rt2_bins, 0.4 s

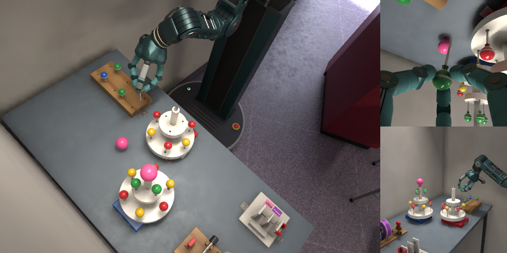R 506 -39 192, 54 14 -83, -3 99 14, 21, tips 0 -20 152, 15 9 153, -17 10 152. Camera 872 328 913, -45 -20 -87, -64 75 15

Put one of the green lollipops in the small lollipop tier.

0 163 184 163 127 129 153 244 128 128 128 128 128 128 128 128 128
